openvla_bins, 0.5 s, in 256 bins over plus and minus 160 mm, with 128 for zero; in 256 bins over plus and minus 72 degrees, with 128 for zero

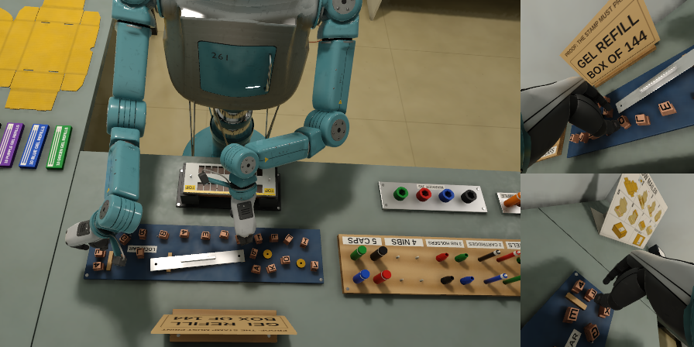R -407 180 934, -10 45 89, -100 -5 -9, 14, tips 15 27 125, 15 67 126, 6 44 74. L -52 153 987, -10 45 89, -28 -87 41, 14, tips 15 -26 125, 15 -67 126, 6 -43 74. Base. Camera 1017, 10 -45 -89

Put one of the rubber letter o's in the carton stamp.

127 131 133 128 128 128 38 128 128 128 128 128 128 128 128 128 127 132 137 128 129 128 38 128 128 128 128 128 128 128 128 128 128 128 128
